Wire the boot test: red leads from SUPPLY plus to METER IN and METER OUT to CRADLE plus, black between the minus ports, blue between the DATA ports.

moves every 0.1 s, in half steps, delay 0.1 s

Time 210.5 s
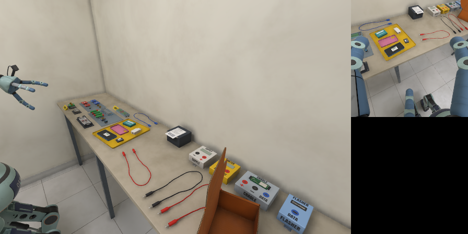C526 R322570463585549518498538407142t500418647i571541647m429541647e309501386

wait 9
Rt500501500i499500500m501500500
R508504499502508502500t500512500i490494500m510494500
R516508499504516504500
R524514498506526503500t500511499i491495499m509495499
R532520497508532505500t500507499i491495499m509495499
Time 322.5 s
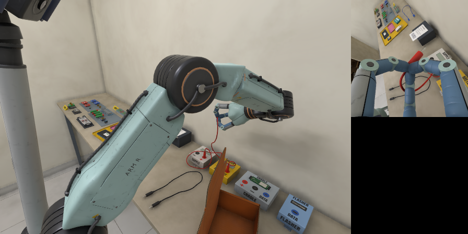C526 R548577412448550569562578490001t500490632i505503630m492506633e507521333

R556498469490530519500
R558500467490530519500
R557504465488530519500
R555508465488530519500
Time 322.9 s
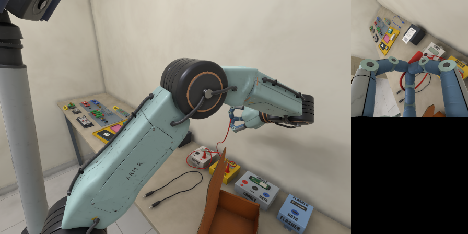C526 R561576405458549576545584471001t500490632i505503630m492506633e510523329

R553510464488530519500
R549516464488528519500
R543520466487526517500
R524514480493516511500
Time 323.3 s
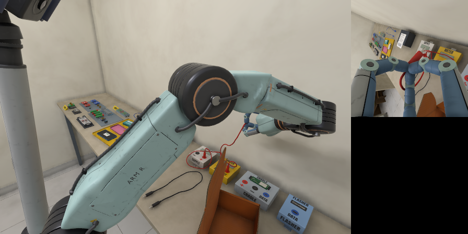C526 R573579397468551580524586455001t500490632i505503630m492506633e514524325

R507504493
R500500500500502500500
hold
hold
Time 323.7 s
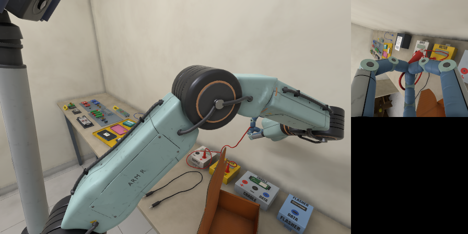C526 R577581394471552580516585451001t500490632i505503630m492506633e515525324

R513516487495512506500
R526532474487524517500
R528544472486526521500
R522552478486526521500
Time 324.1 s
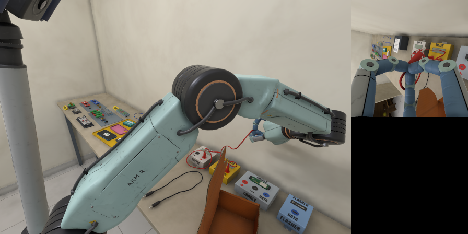C526 R579584392475554581506584446001t500490632i505503630m492506633e515525323

R515558489486526523500
R508560495486526525500
R502564502486526525500
R498564504488524523500
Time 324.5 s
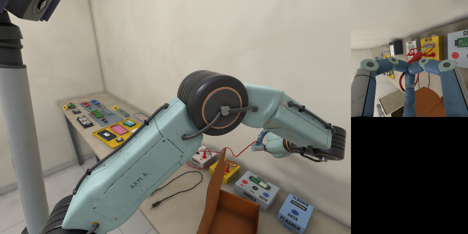C526 R583596388481558579480577439001t500490632i505503630m492506633e518527323

R494566504486524523500
R494562504486526523500
R492558505486526523500
R492556503486526525500
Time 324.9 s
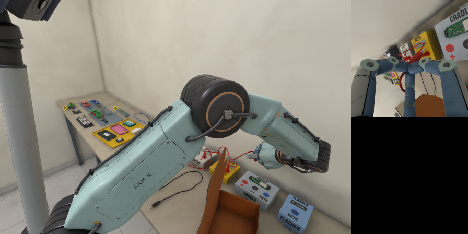C526 R583611389485562577455565438001t500490632i505503630m492506633e519530325

R494554502488526523500
R494548500488526521500
R496540500488524521500
R496530500491520517500
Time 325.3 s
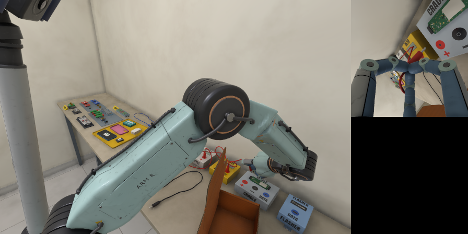C526 R582623390489567573433549445001t500490632i505503630m492506633e520532327

R498524500493516513500
R498514498495512508500
R500508498
hold
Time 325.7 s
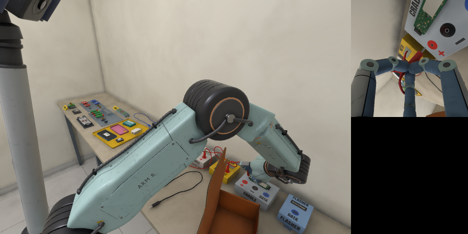C526 R581628390491570571422539452001t500490632i505503630m492506633e521533328

hold
hold
R498506500498500502500
R496514498498500504500
R496516498498500504500
